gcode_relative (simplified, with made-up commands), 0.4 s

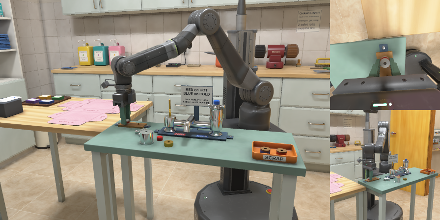R 189 -618 844, 0 0 -100, -91 41 0, 27. Camera 1239 -562 1175, -96 10 -27, 11 99 -3

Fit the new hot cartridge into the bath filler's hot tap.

G91 G1 X1.4 Y1.7 Z19.1 A0.0 B0.0 C0.0 S15.8
